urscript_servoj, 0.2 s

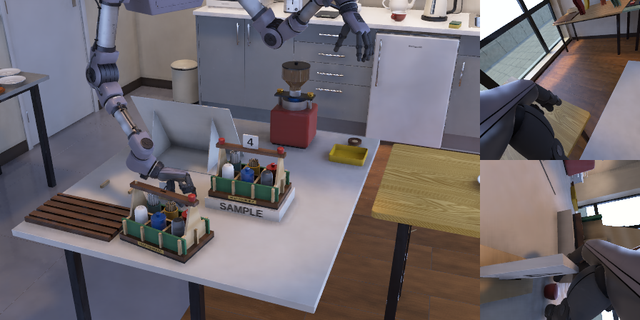R joints -17 9 71 97 -32 -158, 315 -213 19, 66 -10 -75, 30 94 13, 20, tips 15 22 124, 23 70 125, 5 44 70, -11 40 63, -27 38 57. L joints 31 21 103 34 -100 5, 573 328 478, -9 -16 -98, -98 16 7, 96, tips 15 12 123, 26 -105 124, 5 -106 125, -16 -106 122, -40 -102 103. Torso joints 678. Base. Camera 1552 -1240 966, -62 65 -44, 72 69 -1
servoj([-0.2926, 0.1543, 1.2360, 1.6991, -0.5598, -2.7572]) # right
rq_move(202) # right
set_thumb([0.015, 0.022, 0.124]) # right
set_index([0.023, 0.070, 0.125]) # right
set_middle([0.005, 0.044, 0.070]) # right
set_ring([-0.011, 0.040, 0.063]) # right
set_little([-0.027, 0.038, 0.057]) # right
servoj([0.5417, 0.3582, 1.7998, 0.5922, -1.7419, 0.0866]) # left
rq_move(0) # left
set_thumb([0.015, 0.012, 0.123]) # left
set_index([0.026, -0.105, 0.124]) # left
set_middle([0.005, -0.106, 0.125]) # left
set_ring([-0.016, -0.106, 0.122]) # left
set_little([-0.040, -0.102, 0.103]) # left
set_torso([0.678])
set_base([0.000, 0.000, 0.0000])

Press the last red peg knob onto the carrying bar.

servoj([-0.2982, 0.1538, 1.2447, 1.6943, -0.5586, -2.7516]) # right
rq_move(201) # right
set_middle([0.005, 0.043, 0.073]) # right
set_ring([-0.011, 0.040, 0.066]) # right
set_little([-0.027, 0.037, 0.059]) # right
